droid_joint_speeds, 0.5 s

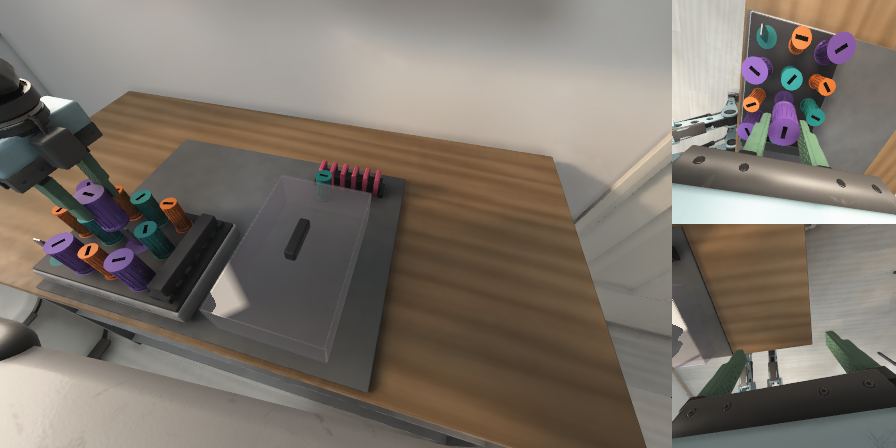R joints 14 133 41 112 133 -87 44, 411 -282 1083, 0 0 -100, 0 -100 0, 110. L joints 133 81 -86 121 -81 102 -53, 403 401 940, 0 1 -100, 100 -8 0, 37. Torso joints 331. Base. Head 11 52. Camera 212 15 1224, 60 12 -79, 20 -98 0

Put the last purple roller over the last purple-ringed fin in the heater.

[0.00, 0.00, 0.00, 0.00, 0.00, 0.00, 0.00, 0.00, -0.18, 0.03, -0.08, 0.05, -0.16, -0.21, 0.00, 0.99, 0.000, 0.000, 0.000, 0.000, 0.00, 0.00]
